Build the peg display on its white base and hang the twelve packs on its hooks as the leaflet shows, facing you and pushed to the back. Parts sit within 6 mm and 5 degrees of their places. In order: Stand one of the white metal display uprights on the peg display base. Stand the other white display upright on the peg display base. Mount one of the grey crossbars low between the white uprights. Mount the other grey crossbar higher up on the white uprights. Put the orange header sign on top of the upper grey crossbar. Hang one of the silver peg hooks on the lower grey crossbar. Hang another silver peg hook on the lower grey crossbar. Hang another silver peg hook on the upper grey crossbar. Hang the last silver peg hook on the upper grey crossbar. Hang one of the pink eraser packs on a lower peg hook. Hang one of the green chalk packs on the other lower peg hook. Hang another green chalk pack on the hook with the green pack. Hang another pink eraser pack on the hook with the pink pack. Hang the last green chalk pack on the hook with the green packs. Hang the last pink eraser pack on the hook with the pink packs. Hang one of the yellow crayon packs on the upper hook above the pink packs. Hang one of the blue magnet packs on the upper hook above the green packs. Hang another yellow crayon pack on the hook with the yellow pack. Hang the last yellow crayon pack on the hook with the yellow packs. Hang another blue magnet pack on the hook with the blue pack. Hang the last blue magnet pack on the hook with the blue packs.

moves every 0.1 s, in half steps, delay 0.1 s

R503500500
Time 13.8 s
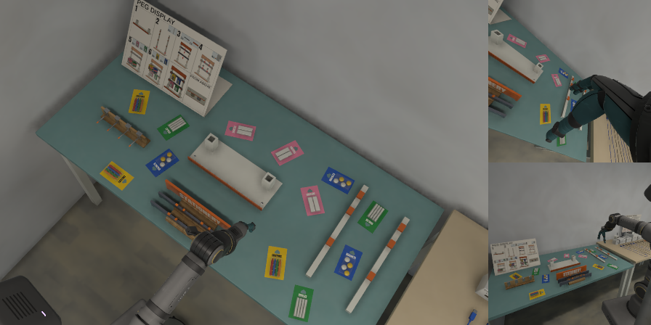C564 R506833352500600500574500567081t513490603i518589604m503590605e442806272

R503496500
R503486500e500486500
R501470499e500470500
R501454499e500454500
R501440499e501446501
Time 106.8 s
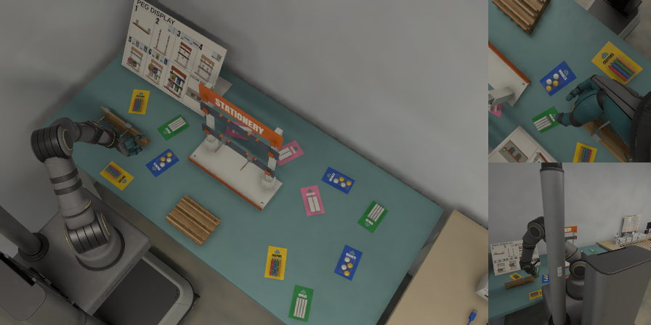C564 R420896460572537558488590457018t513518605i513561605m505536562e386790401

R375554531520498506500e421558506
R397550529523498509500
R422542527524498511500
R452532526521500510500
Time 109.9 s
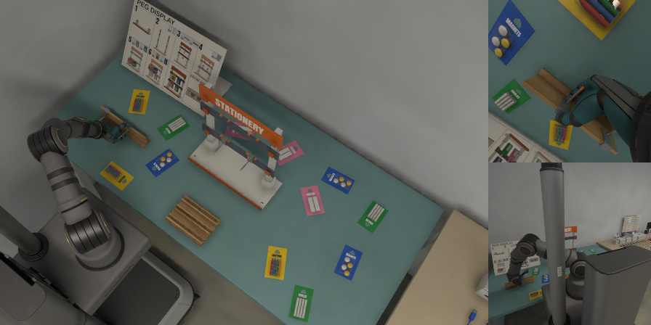C564 R404910480569530565482595475017t513519605i513561605m505536562e376809411

Rt500501500i499500500
Rt500504499i500496499
Rt500507498i500493499m500500498
Ri501493499m500500497
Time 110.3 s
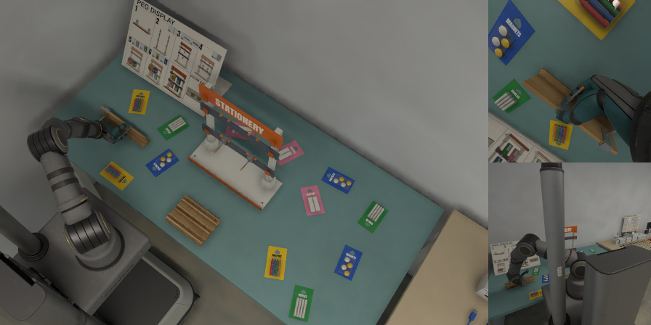C564 R404910480569530565482595475013t513522605i513559605m505536562e376809411

Rt500507498i501492498
Rm500500497
Ri501493498m500500497
hold
hold
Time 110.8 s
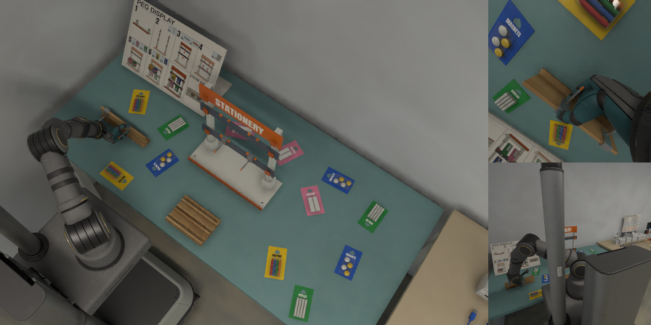C564 R404910480569530565482595475013t513522604i513559605m505536558e376809411

R502488499m500500498
R502476499
R502466499
R503462498
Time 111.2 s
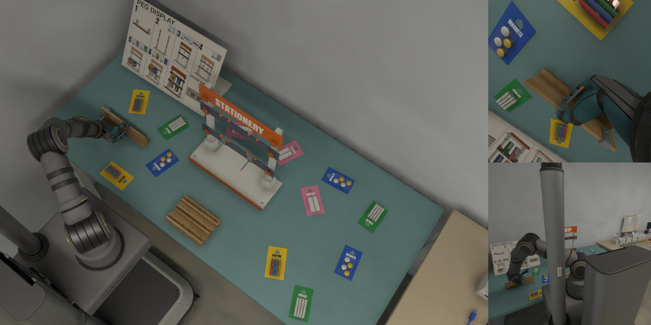C564 R404908480569530565482595475013t513523604i513559605m505536555e376808410

R506454494m500501499
R514446489501500502500
R540436477502500503500
R573428462504498507500
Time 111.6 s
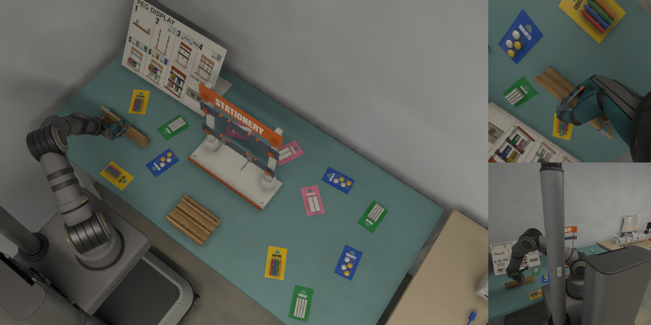C564 R405901479569531566482595475013t513523604i513559605m505537554e378802408

R607426448506498506500
R629426438506496506500
R641432435508496505500
R647436433508498502500
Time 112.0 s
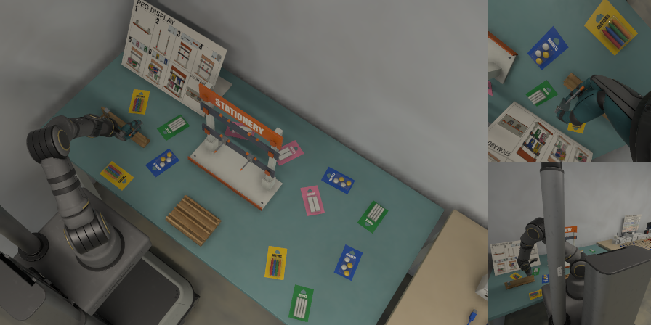C564 R421889472567531568479595478013t513523604i513559605m505537554e384790401

R650438434507498500500
R651440436506498498500
R652440437506498498500e513480475
R652440437507496496500e520484483
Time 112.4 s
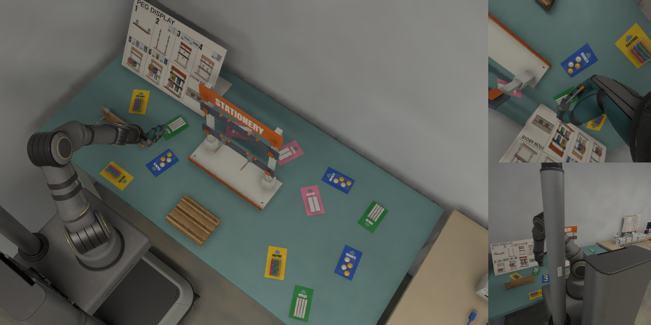C564 R442881463566528570479596481013t513523604i513559605m505537554e389783394

R651436436e539482482
R651434436506498494500e556476480
R650432434503498493500e562478479
R647430433e559482481
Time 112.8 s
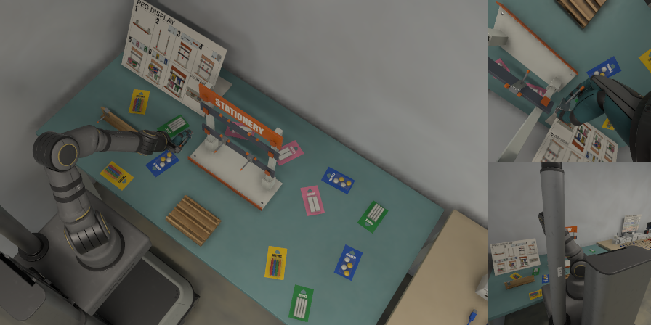C564 R468870452565525572481597484013t513523604i513559605m505537554e394780391

R644428431498498494500e551490486
R640424426497500495500e543496496
R633418421494502494500e533498500
R620410417492504495500e527502504
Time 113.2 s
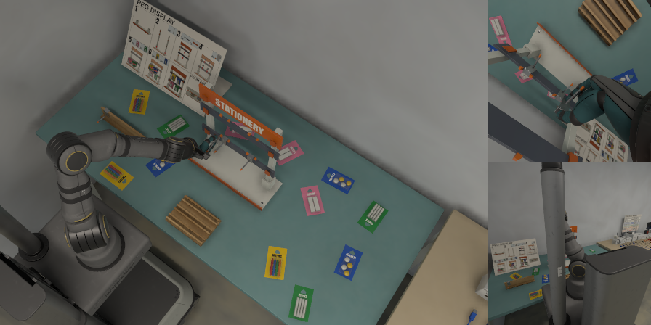C564 R491858442565523573484597483013t513523604i513559605m505537554e402778388

R603406424489508498500
R587408436487510501500
R572428468488512503500
R562452496489510505500
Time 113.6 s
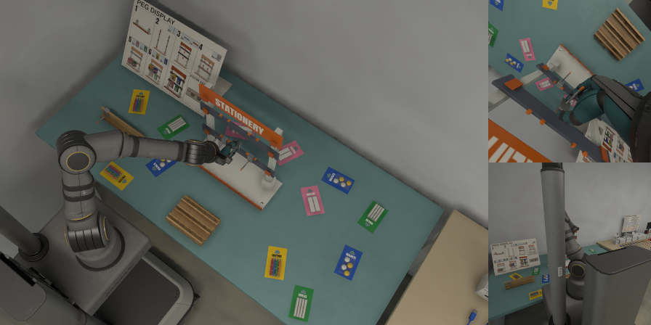C564 R507844430567527569484596478013t513523604i513559605m505537554e406778390

R549476516
R534492523
R519498519
hold
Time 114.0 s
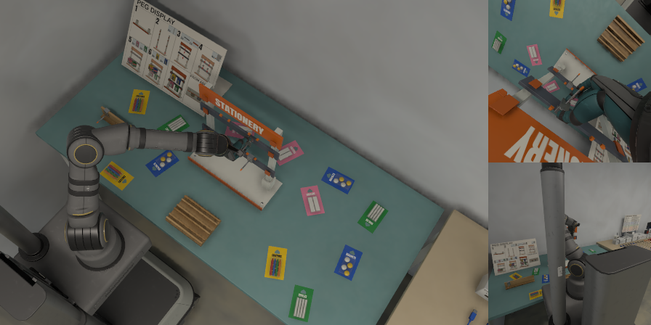C564 R515840431569531565481595475013t513523604i513559605m505537554e410783396

hold
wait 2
R507500507499502498500
R513500516
R516500521
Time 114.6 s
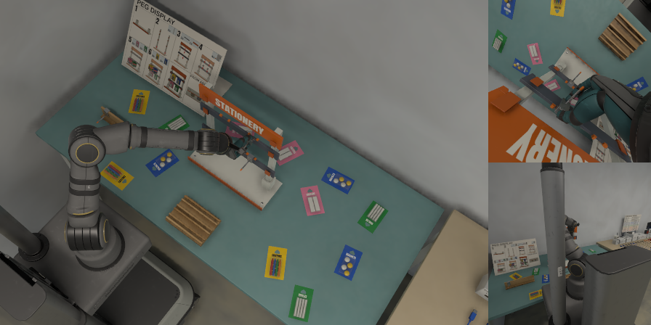C564 R515840432569531565482595475013t513523604i513559605m505537554e410784397

R516500521
R513500516
R509502511
R506508506
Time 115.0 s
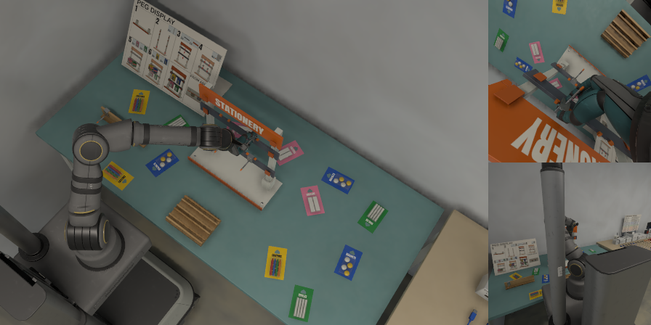C564 R517840436570531565482595474013t513523604i513559605m505537554e412786399

R503514501
R500518500
R499522498
R499522498
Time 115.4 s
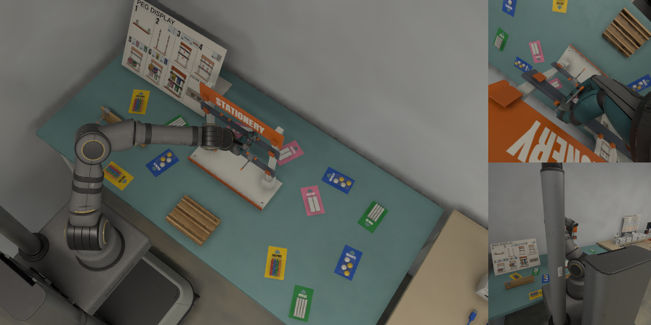C564 R518842436570531565482595474013t513523604i513559605m505537554e413786400

R500520496
R501514497
R501508497
hold
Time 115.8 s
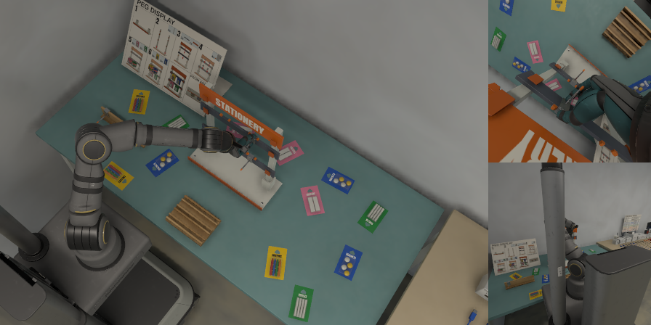C564 R518845436570531565482595474013t513523604i513559605m505537554e413787400

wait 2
Rt500506499i500495499
R500502500t500502500i500498500
Rt500499500i500501500
R499502498t500499500i500502500
R490498485t500499500i500503500
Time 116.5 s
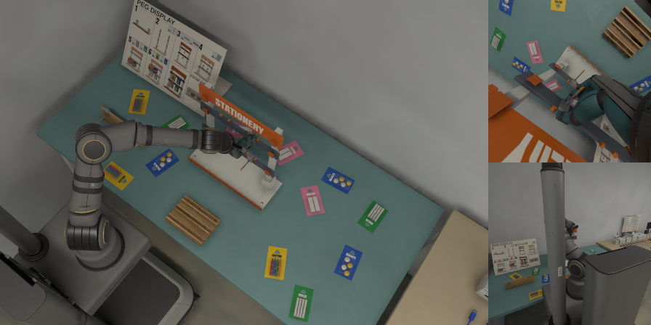C564 R517845436570530565482595474015t513520605i513558605m505537554e413787400

R479492468i500501500
R464488447
R453486438501500497500t500499500m500500502
R447486448502492489500t500498500i500501500m500499505
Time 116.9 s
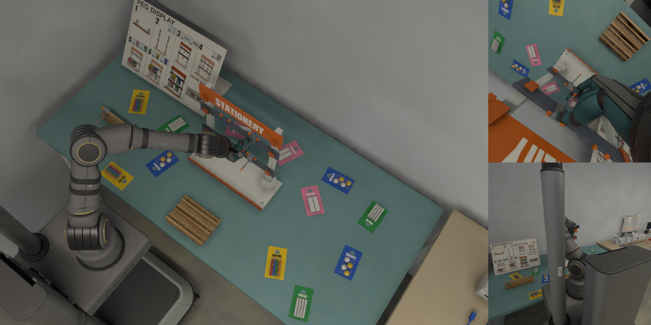C564 R514844431570530565482595475017t513519605i513560605m505537554e411784397

R443488475506486480500m500499506
R435484525507476470500m500500505
R426480574508472464500m500500503
R412482607507472467500m500500502
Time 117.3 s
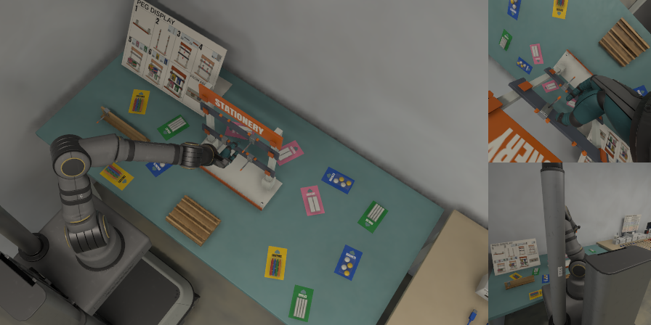C564 R504841428567520571495597477019t513518605i513561605m505536560e404776385

R401488616508474471500
R395500603509478480500
R396512586507482486500e540482429
R392518572509488492500e541486442
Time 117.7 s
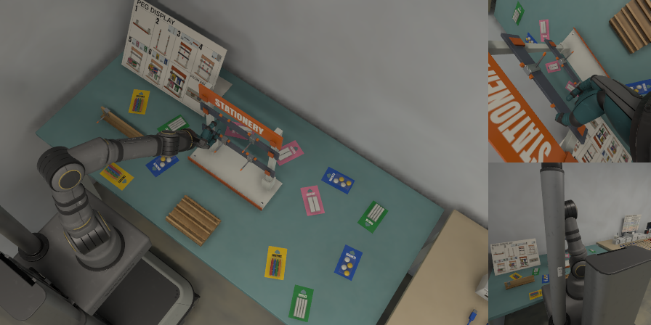C564 R489839446559507580513597481019t513518605i513561605m505536562e401772375

R389520567508490495500
R375526569509492496500
R364538569507494500500
R356550565507496503500
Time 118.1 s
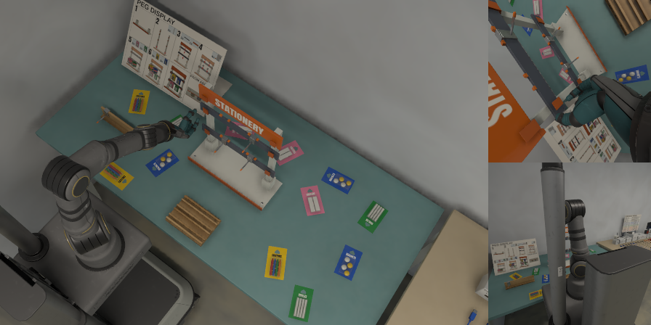C564 R471843457555502584517598486019t513518605i513561605m505536562e406770369

R353558560504498507500
R351564553503502508500
R352570548501504509500
R353574545499508510500
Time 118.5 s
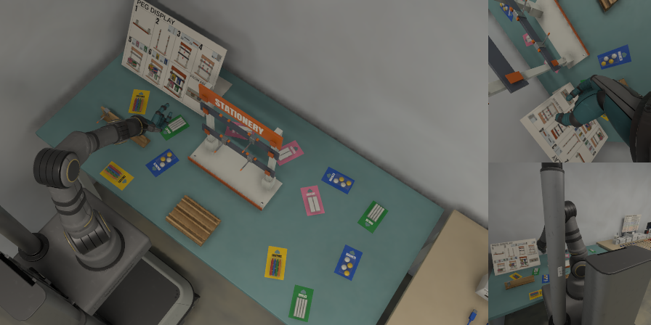C564 R447852466555501584515598489019t513518605i513561605m505536562e398772376

R355580541498508511500
R356584539497510514500
R357588533495510515500
R358592530494512516500e432560553
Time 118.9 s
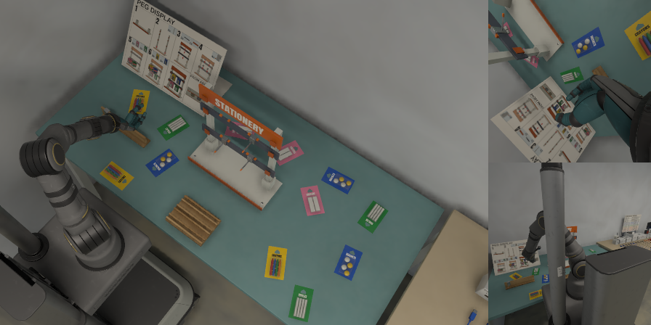C564 R424865473558505581509599488019t513518605i513561605m505536562e386779386

R361594528494512516500
R363598527494514516500
R365602523492514517500
R369606518491514515500
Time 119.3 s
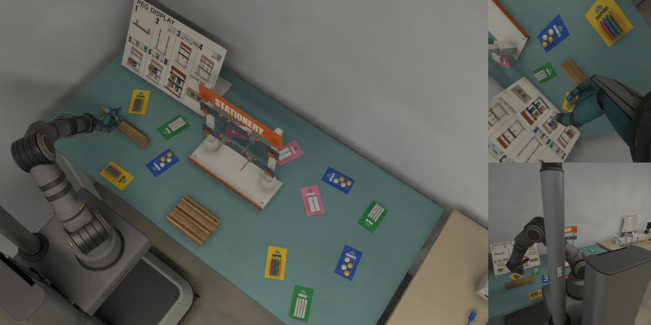C564 R402880478563512576500599485019t513518605i513561605m505536562e376789394

R374608512489514516500
R386606512489512516500
R402598514492512517500
R428582521493510514500
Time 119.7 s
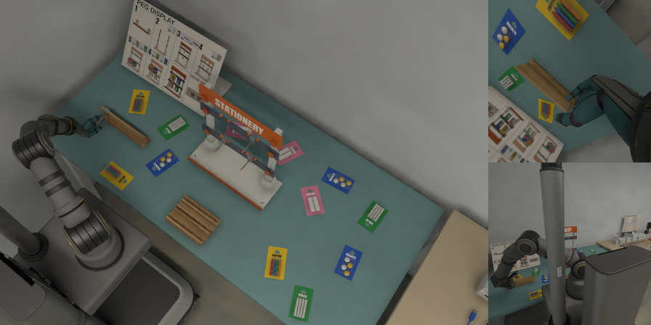C564 R382897480568522570490597479019t513518605i513561605m505536562e370803403

R452562526493508512500
R477540527494506509500
R495522525494504506500
R504510517
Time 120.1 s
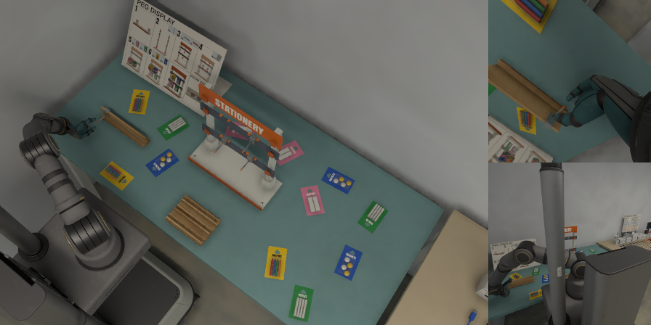C564 R374907483570528566483596477019t513518605i513561605m505536562e369815409

hold
hold
hold
R513500516
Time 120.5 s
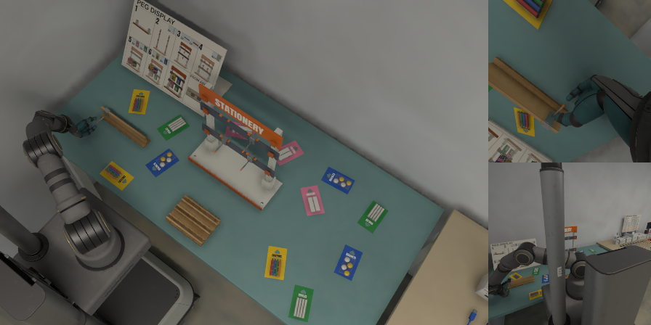C564 R374908485570530565482595475019t513518605i513561605m505536562e370817410

R524502530
R535506547499500503500
R542508554
R540508550
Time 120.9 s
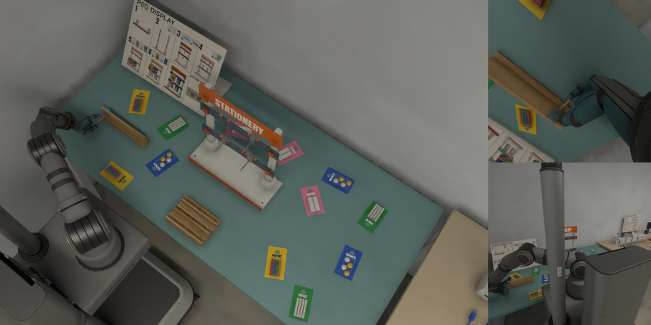C564 R378909490570530565482595475019t513518605i513561605m505536562e372819412

R534506542
R522504526
R513500516
hold
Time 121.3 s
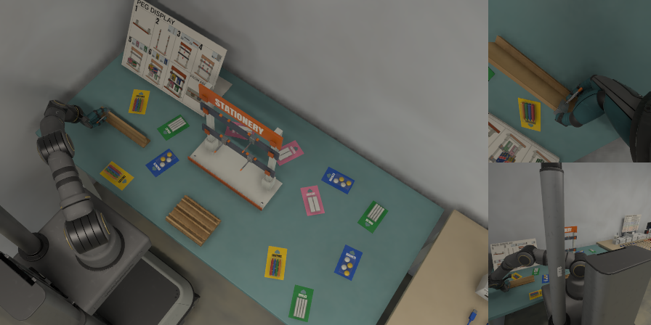C564 R382910496569531565481595475019t513518605i513561605m505536562e376824415

hold
hold
Rt500504500i500498500
Rt500506500i500496500
hold
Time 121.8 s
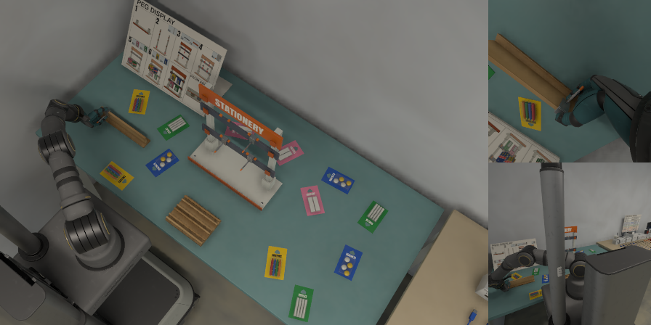C564 R383910497569531565481595475017t513519605i513560605m505536562e376825416

Rt500505500i500496500
Rt500502499i500499500
Rt500506498i500495499m500500499
Rt501507498i501493499m500500497
Rt501508498
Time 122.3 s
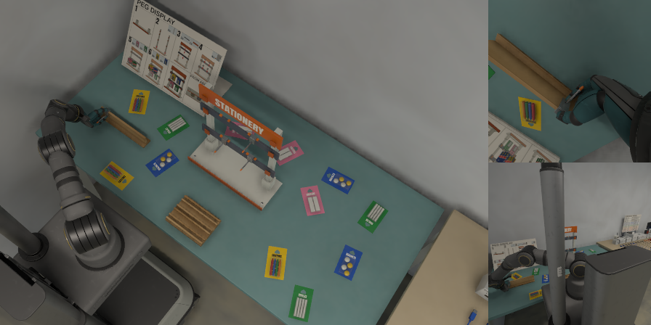C564 R383910497569531565481595475013t513522604i513559605m505536561e376825416

Rm500500497
Ri501493498m500500497
Rt500507499
hold
Rm500500498
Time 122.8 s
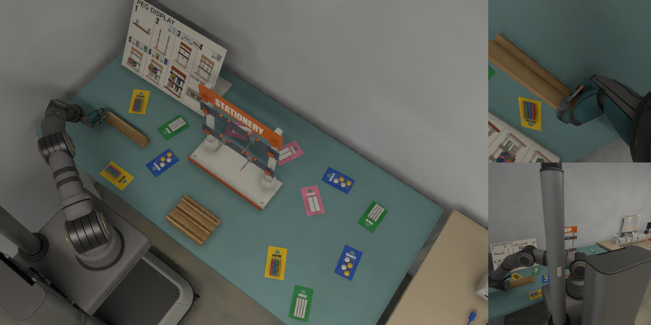C564 R383910497569531565481595475013t513522604i513558605m506536557e376825416

R503494501
R503484501
R503472501
R502466499m500501499
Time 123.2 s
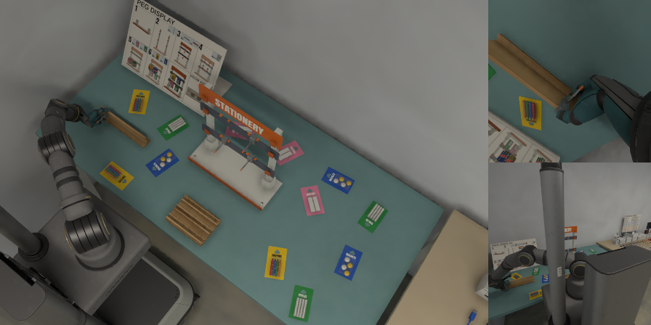C564 R383909497569531565481595475013t513523605i513559605m506536555e377824416

R500462496
R492460488
R478460469
R458462442
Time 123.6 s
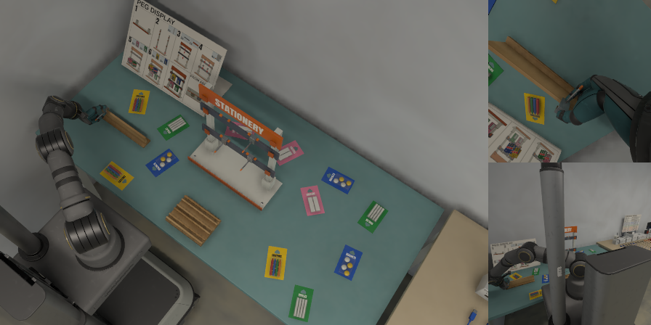C564 R382903496569531565481595475013t513523605i513559605m506537554e377820415

R439466413
R424472394
R421478389
R425484396
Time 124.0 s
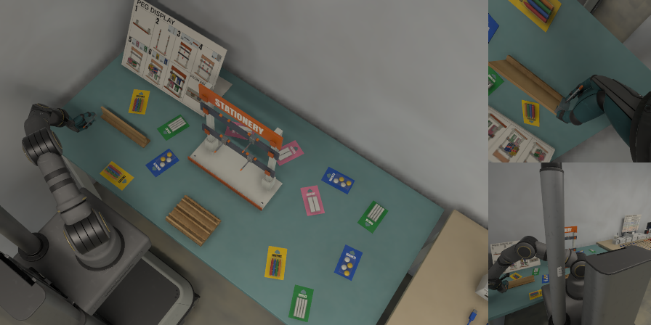C564 R372898483569531565481595475013t513523605i513559605m506537554e372810409

R437488410
R451492427
R466494448
hold
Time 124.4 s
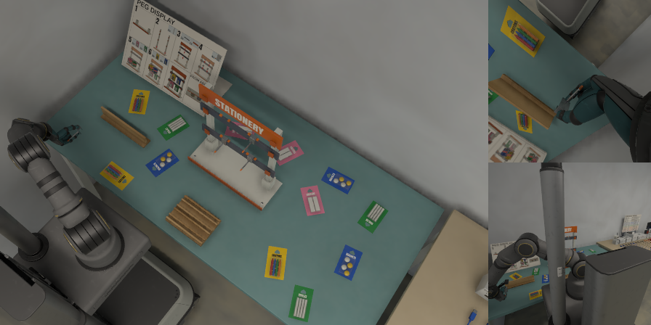C564 R363897470569530565481595476013t513523605i513559605m506537554e367804401

hold
hold
R502498499
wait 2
B502496500
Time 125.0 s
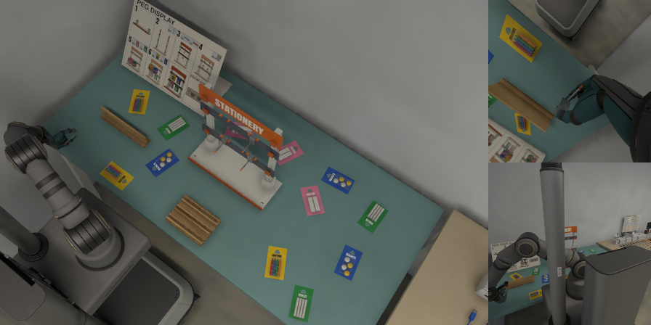C564 R361896466569531565481595475013t513523605i513559605m506537554e366803400

B505489500
B509480500
B512472500
B515464500
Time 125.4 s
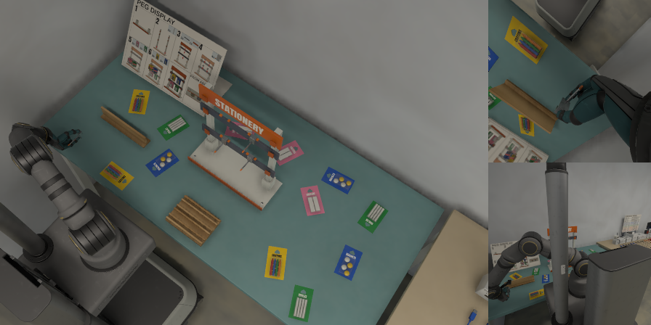C564 R366896465569531565481595475013t513523605i513559605m506537554e370803399

B519457500
B522451500
B525445501
B526440501
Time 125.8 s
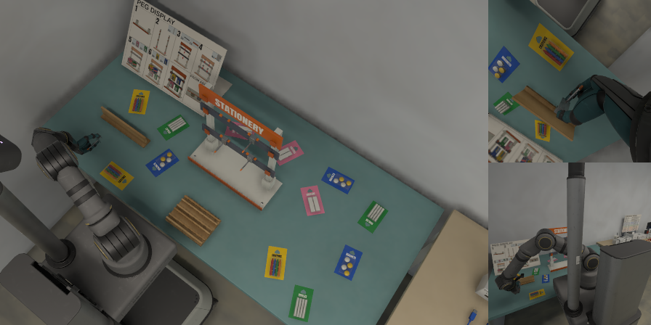C564 R385896461569531565481595475013t513523605i513559605m506537554e387803395

B528436501
B529433500
B531430500
B531429500
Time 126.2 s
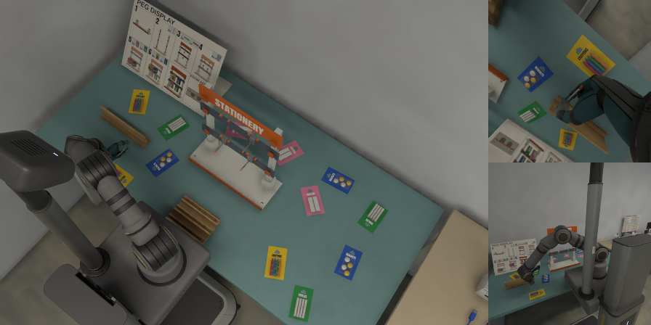C564 R408896455569531565481595475013t513523605i513559605m506537554e414803389

B531429500
B531431501
B530433501
B529436501
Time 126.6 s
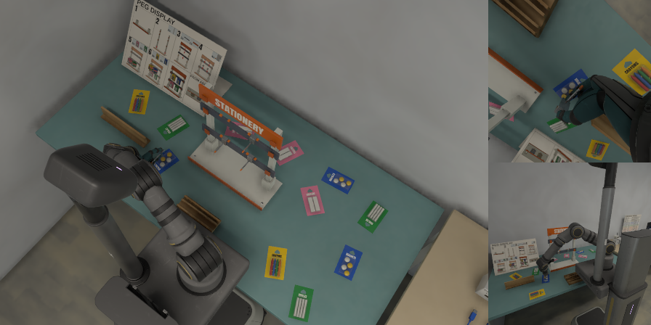C564 R442896448569531565481595475013t513523605i513559605m506537554e444803382

B526440500
B524445500
B521450500
B519457500
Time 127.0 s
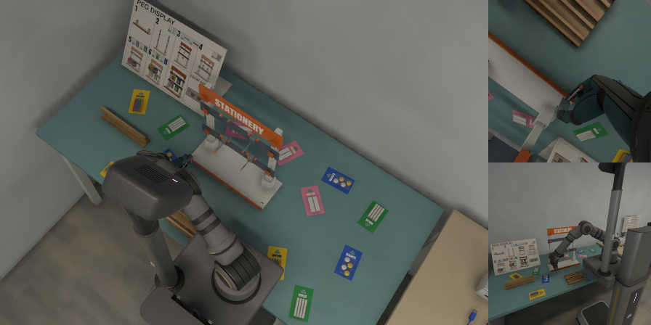C564 R467896442569531565481595475013t513523605i513559605m506537554e470803376

B516464500
B513472500
B509480500
B505489500
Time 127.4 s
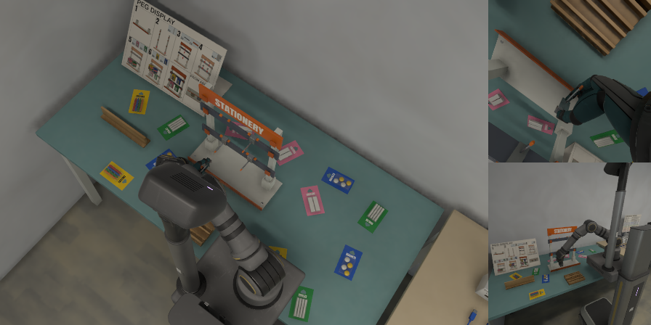C564 R482896439569531565481595475013t513523605i513559605m506537554e486803373

hold
hold
hold
hold
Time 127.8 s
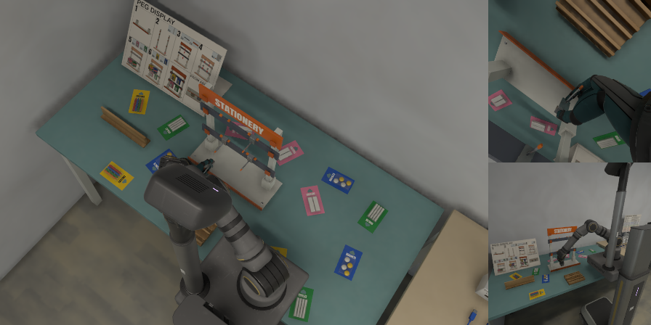C564 R483896439569531565481595475013t513523605i513559605m506537554e489803372

hold
R487498491504498495500
R473494484507494488500
R462468477508492483500
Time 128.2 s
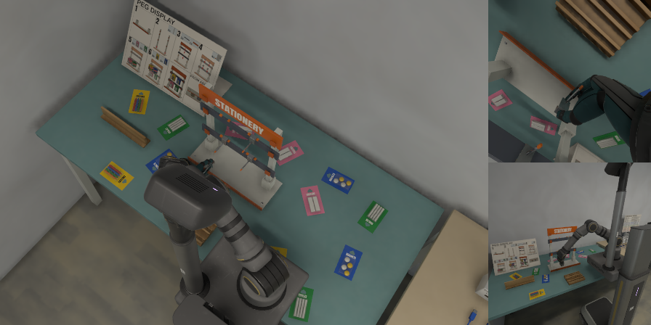C564 R482896438569529566482595476013t513523605i513559605m506537554e489803372

R462434477510492482500
R478392488
R500364500504498495500
R521348515499502503500
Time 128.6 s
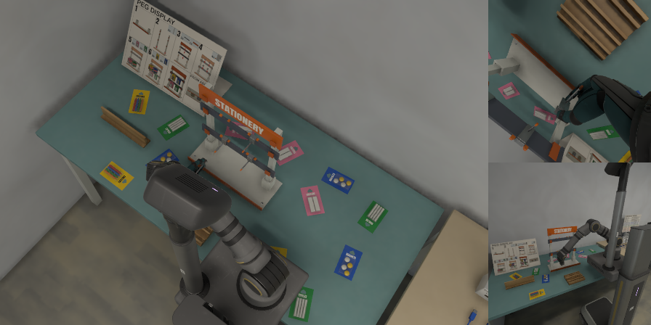C564 R477885435569520570492598480013t513523605i513559605m506537554e485801367

R534344523497504507500
R543346530494506509500
R548352534494506509500
R550366537495506510500
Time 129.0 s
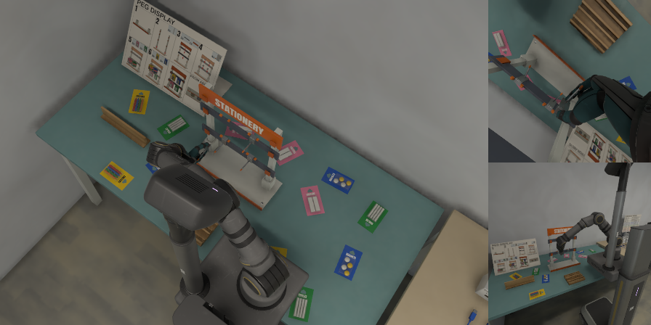C564 R481861439569524568488597478013t513523605i513559605m506537554e495789363

R548382538495504510500
R545408537495504508500
R541432538497502507500
R534460535499502503500
